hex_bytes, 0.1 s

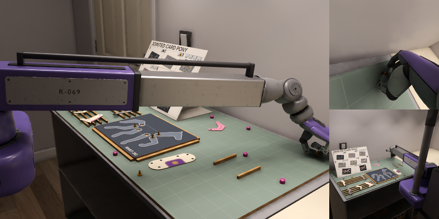R 460 443 838, 0 100 0, 94 0 -33, 0, tips 17 36 104, 19 58 104, 7 33 77, -8 30 70, -17 31 62. Base. Camera 452, 0 33 94, 100 0 0

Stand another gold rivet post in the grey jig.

80379D76B800800800FFF800800800800800800800800800800800800800800800800800800
